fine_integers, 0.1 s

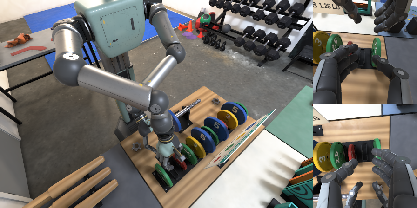R 724 -176 215, 26 0 -96, 0 -100 0, 30, tips 0 -24 145, 23 23 146, 0 23 147, -23 23 146. L 635 -175 178, 84 0 -55, 0 -100 1, 30, tips 0 25 145, 23 -23 147, 0 -23 147, -23 -22 146. Base. Camera 882 -343 866, -52 36 -77, 61 79 -5
72393,-17603,21468,-31095,34,-4172,2984,0,-2430,14457,2303,2332,14623,0,2324,14656,-2303,2293,14612,63499,-17482,17820,27573,30,14947,3004,0,2513,14492,2303,-2264,14676,0,-2261,14663,-2303,-2245,14638,0,0,0

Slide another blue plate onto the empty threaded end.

72393,-17315,21532,-31128,21,-4177,3022,0,-2445,14452,2303,2365,14617,0,2338,14613,-2303,2281,14617,63530,-17209,17859,27550,63,14924,2995,0,2513,14521,2303,-2274,14670,0,-2270,14658,-2303,-2255,14633,3,2946,-3
